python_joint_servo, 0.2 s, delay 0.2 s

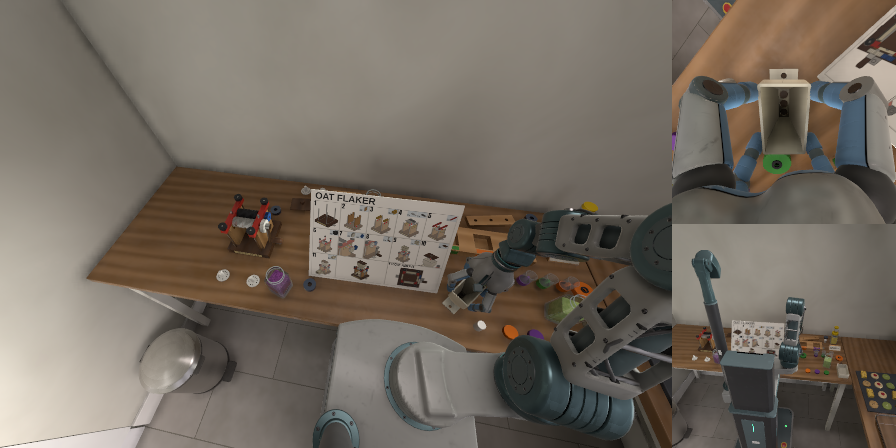R joints 82 -74 14 137 -6 35 -7, 324 -167 70, -10 10 -99, 99 6 -10, 79, tips 0 -49 157, 50 0 157, 0 50 157, -49 0 157. Torso joints 586. Base. Head 10 55. Camera 11 175 767, 56 10 -82, 17 -98 0
arm.servo_j([1.423, -1.291, 0.247, 2.395, -0.100, 0.613, -0.131])
arm.gripper.move(0.079)
arm.move_thumb(0.000, -0.049, 0.157)
arm.move_index(0.050, 0.000, 0.157)
arm.move_middle(0.000, 0.050, 0.157)
arm.move_ring(-0.049, 0.000, 0.157)
torso.move(0.586)
base.move(0.000, 0.000, 0.000)
head.move(0.175, 0.961)

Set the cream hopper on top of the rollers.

arm.servo_j([1.459, -1.388, 0.128, 2.387, -0.111, 0.730, -0.034])
arm.gripper.move(0.064)
arm.move_thumb(0.000, -0.036, 0.154)
arm.move_index(0.029, 0.000, 0.153)
arm.move_middle(0.000, 0.029, 0.153)
arm.move_ring(-0.029, 0.000, 0.153)
